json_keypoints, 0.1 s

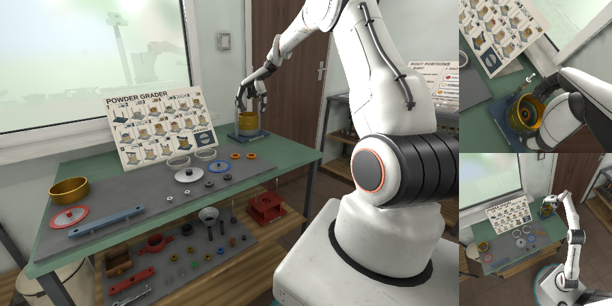R 667 -391 152, 0 -2 -100, 98 19 0, 80, tips 22 15 177, 34 115 178, 9 117 178, -14 57 94, -30 56 84. Base. Camera 56 403 392, 63 -64 -43, -73 -68 -6
{"arm": {"points": [666.7, -388.2, 272.2, 618.1, -400.3, 152.3, 716.5, -381.6, 152.3], "thumb": [21.8, 15.0, 176.7], "index": [33.7, 115.5, 177.8], "middle": [8.9, 117.5, 178.0], "ring": [-14.3, 56.6, 93.5], "little": [-30.3, 55.6, 84.5]}, "base": [0.0, 0.0, 0.000]}

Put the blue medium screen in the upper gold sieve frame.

{"arm": {"points": [628.6, -373.6, 276.2, 589.1, -383.4, 156.3, 668.3, -368.3, 156.1], "thumb": [21.8, 25.0, 176.7], "index": [33.8, 103.4, 177.8], "middle": [8.9, 105.4, 178.0], "ring": [-14.1, 56.2, 93.0], "little": [-30.6, 56.3, 83.7]}, "base": [0.1, 0.2, 0.000]}
